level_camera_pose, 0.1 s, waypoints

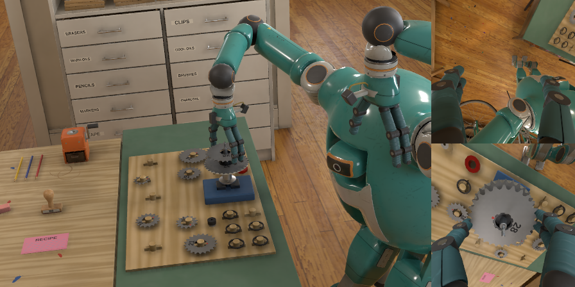R -40 931 1698, -2 100 -2, 57 0 -82, 105, tips 0 -62 146, 12 60 147, -12 60 148. L 269 622 1127, 0 100 0, -42 0 91, 126, tips 0 75 145, 12 -74 147, -12 -74 147. Base. Camera 1092, -3 47 88, 100 7 0
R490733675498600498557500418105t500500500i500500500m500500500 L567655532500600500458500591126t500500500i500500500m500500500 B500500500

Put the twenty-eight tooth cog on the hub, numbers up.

R490733674498600498557500418090t500511501i500492501m500493501
